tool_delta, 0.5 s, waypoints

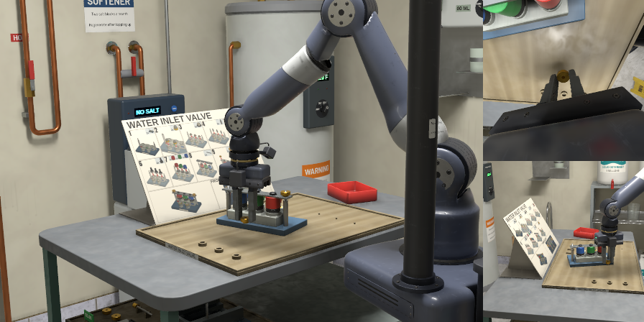R 0 427 1539, 0 100 0, 89 0 -47, 24. Base. Camera 501, 0 19 98, 100 2 0

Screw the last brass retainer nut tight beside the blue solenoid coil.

R526478478500501410494 B500500500
